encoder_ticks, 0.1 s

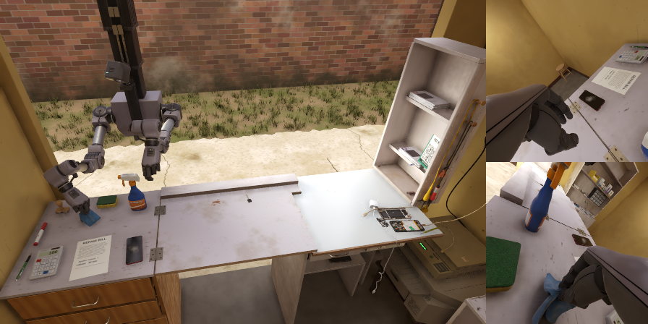R joints 62 -1 63 30 -100 -46, 694 -174 84, 2 -1 -100, 52 85 1, 0, tips 14 36 125, 21 49 125, 5 48 125, -12 43 56, -28 40 51. L joints 78 -10 63 -4 -105 1, 700 174 284, 0 0 -100, -99 10 0, 26, tips 15 -26 125, 22 -67 126, 5 -67 125, -11 -40 66, -27 -37 59. Torso joints 421. Base. Camera 1792 481 1086, -82 9 -57, 11 99 0
2748,2038,2764,2392,912,1520,0,14,36,125,21,49,125,5,48,125,-12,43,56,-28,40,51,2939,1938,2770,2003,855,2055,26,15,-26,125,22,-67,126,5,-67,125,-11,-40,66,-27,-37,59,421,0,0,2048

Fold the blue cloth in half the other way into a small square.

2764,2038,2764,2394,898,1528,0,17,59,117,20,39,121,5,40,121,-12,43,56,-27,40,51,2939,1938,2770,2003,855,2055,26,15,-27,125,23,-67,126,5,-67,125,-12,-40,65,-27,-37,59,421,0,0,2048
